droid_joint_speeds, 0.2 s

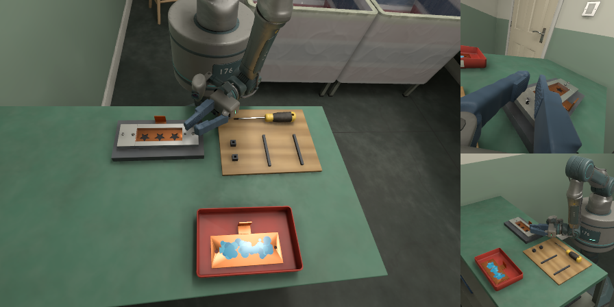R joints 9 56 136 -121 93 11, 434 -282 75, 36 -93 -5, -93 -36 0, 16. Torso joints 144. Base. Camera 818 -426 604, -41 33 -85, 47 88 11

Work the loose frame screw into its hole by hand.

[0.00, 0.00, 0.00, 0.00, 0.00, 0.00, 0.83, 0.000, 0.000, 0.000, 0.00]
